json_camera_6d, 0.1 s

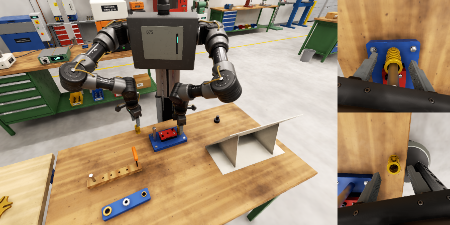R -208 59 980, 1 76 64, -60 -51 62, 55. L 70 93 969, 1 77 64, 12 64 -76, 65. Base. Camera 1624, -1 -76 -64
{"right": {"position": [-0.208, 0.059, 0.980], "rotation": [-0.800, 0.395, -0.452, -0.600, -0.509, 0.617], "gripper": 0.055}, "left": {"position": [0.070, 0.093, 0.969], "rotation": [0.992, -0.088, 0.085, 0.122, 0.636, -0.762], "gripper": 0.065}, "base": [0.000, 0.000, 0.000]}

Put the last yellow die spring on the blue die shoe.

{"right": {"position": [-0.208, 0.061, 0.982], "rotation": [-0.800, 0.395, -0.452, -0.600, -0.509, 0.617], "gripper": 0.055}, "left": {"position": [0.070, 0.090, 0.967], "rotation": [0.992, -0.089, 0.084, 0.122, 0.636, -0.762], "gripper": 0.065}, "base": [0.000, 0.000, 0.000]}
